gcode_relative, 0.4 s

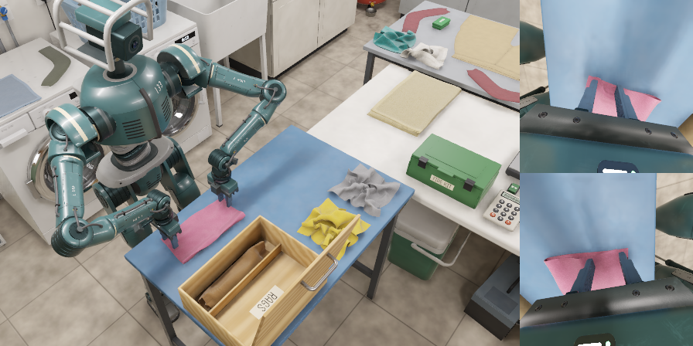R 269 -129 816, 0 0 -100, -100 3 0, 44. L 290 121 816, 0 -1 -100, 100 -1 0, 32. Base. Camera 1142 -591 2084, -48 51 -72, 75 66 -4

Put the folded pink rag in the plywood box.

T1 G91 G1 X-2.1 Y2.3 Z15.1 A0.0 B0.0 C-1.2 S44.2
T2 G91 G1 X3.0 Y-2.3 Z15.4 A0.0 B0.0 C-2.2 S32.1
